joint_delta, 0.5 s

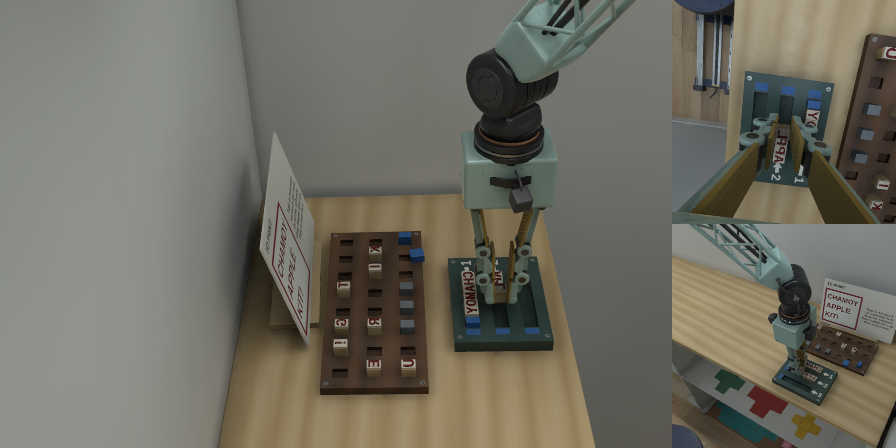R joints -41 40 104 0 36 41, 600 505 945, -1 0 -100, 0 100 0, 19. Torso joints 144. Base. Camera -440 648 1850, 80 7 -60, 4 -100 -6

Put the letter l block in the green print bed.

R500505500501494499492 B500500500
